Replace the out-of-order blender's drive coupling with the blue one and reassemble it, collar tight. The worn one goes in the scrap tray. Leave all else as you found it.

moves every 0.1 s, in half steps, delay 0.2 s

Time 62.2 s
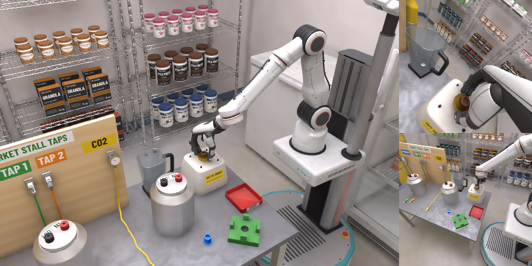C535 R502744563500600500430500571049t522526676i533596678m509597677r486557591l470556583e605615572

Rt501520497i499492498m500493497r500500496l501501496
Rt502524496i499489497m499490496r500500496
Rt501520496r500500496l501501496
R500496500t501522496i498485497m499487497r500500496l501501497
R500494500r500501496l501501497
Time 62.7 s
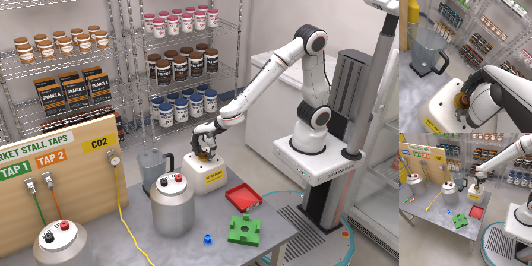C535 R503744563500600500430500571045t522530676i534596678m509597677r486557589l470556580e605615572

R501492501r500501496l500501497
R503494500m500487496r500501496l500501497
hold
Rt502523495m500488496r500501496l500501497
hold
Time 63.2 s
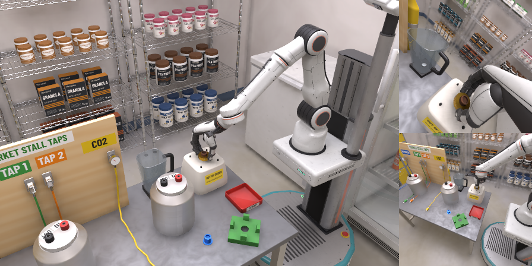C535 R503743563500600500430500571045t521529676i534595678m509596678r486558583l470558575e606615573

R500496500
R500480500r499502499l500501499
R500460500
R502440496500502500500
R503434483500504500500
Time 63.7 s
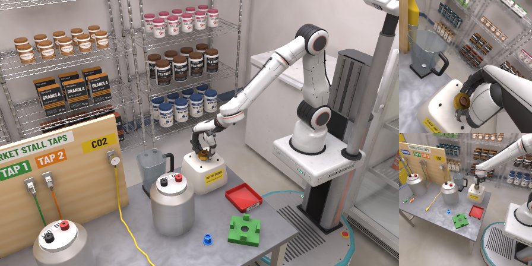C535 R503739563500600500430500571045t521529676i534595678m509596678r486560580l469560573e608614574

R510454449500508500500
R518484414501514499500
R520514396501516499500
R520534396499518499500
R519546399499520499500
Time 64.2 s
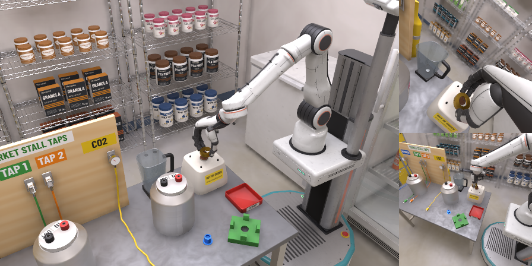C535 R506730547499600501437499578045t521529676i534595678m509596678r486560580l469560572e608615570

R519548401499520499500
R519552404499520499500
R519558407499520499500
R518568417497520500500
R516578427497520500500
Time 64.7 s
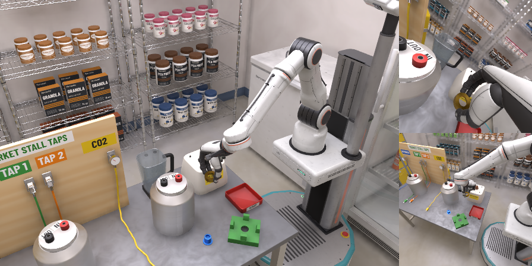C535 R510744519500600501454499589045t521529676i534595678m509596678r486560580l469560572e594624551

R513590444497518500500
R510598458497516500500
R506592478497510500500
R503578492497506500500
R501558499
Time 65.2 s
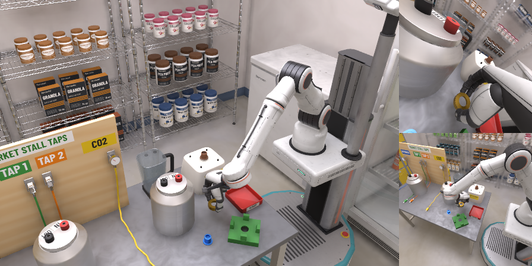C535 R513768505500600501468499595045t521529676i534595678m509596678r486560580l469560572e584639534

R501540501
R500516503499500499500
R500502503
hold
hold
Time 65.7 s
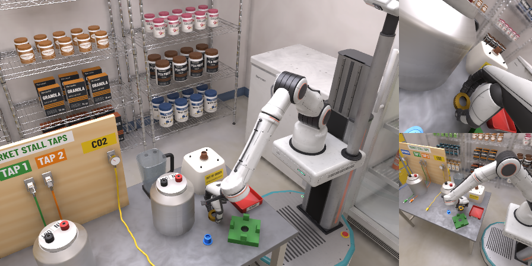C535 R513777505500600501470499595045t521529676i534595678m509596678r486560580l469560572e581644531

R501500501
R501504501
R501508501
R501498501
hold
hold
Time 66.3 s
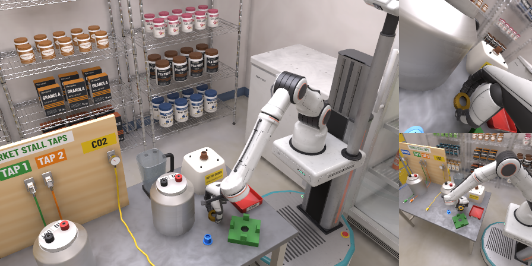C535 R513778504500600500469500595045t521529676i534595678m509596678r486560580l469560572e581644530

hold
R500498503
hold
Rt501517497i499491498m500492497
Rt500505499i500497499m500497499
R501496501t500499500i500501500m500501500
Rt500499500i500501500m500501500
Rt500499500i500502500m500502500
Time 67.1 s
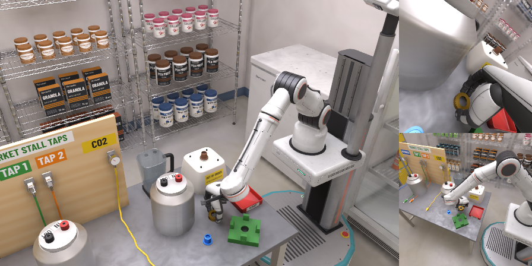C535 R513778505500600500469500595046t521528676i534595678m509596678r486560580l469560572e581644531

Rt500498500i500502500m500502500
R500494503t500495500i500508500m500508500r500499502l500499502
R500474503t500494500i500511500m500510500r500499505l501497504
R501450501t500497500r500499505l501497508
R503422503499496501500t500501500r500498509l501498504
